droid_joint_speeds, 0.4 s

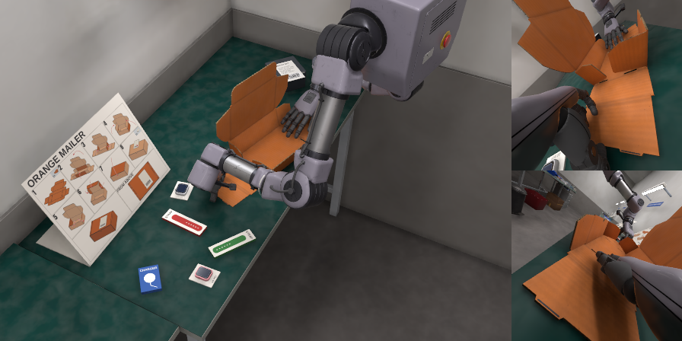R joints -3 -4 87 44 -87 -97, 335 -101 748, 1 19 -98, -4 98 19, 30, tips 55 104 74, 30 143 97, 5 155 100, -20 145 97, -44 122 86. L joints -13 30 95 69 -59 -70, 362 336 782, 9 -7 -99, -53 84 -11, 31, tips 14 -14 109, 24 -77 110, 5 -44 75, -11 -40 66, -27 -37 60. Torso joints 552. Base. Camera -524 1213 2112, 45 -54 -71, -77 -64 0

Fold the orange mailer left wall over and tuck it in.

[0.00, 0.00, 0.00, 0.00, 0.00, 0.00, 0.84, 0.000, 0.000, 0.000, 0.000, 0.000, 0.000, 0.000, 0.000, 0.000, 0.000, 0.000, 0.000, 0.000, 0.000, 0.000, -0.03, 0.05, 0.06, 0.02, 0.00, 0.05, 0.72, 0.005, -0.006, -0.001, 0.000, 0.000, 0.000, 0.000, 0.000, 0.000, 0.000, 0.000, 0.000, 0.000, 0.000, 0.000, 0.000, 0.000, 0.000, 0.000]
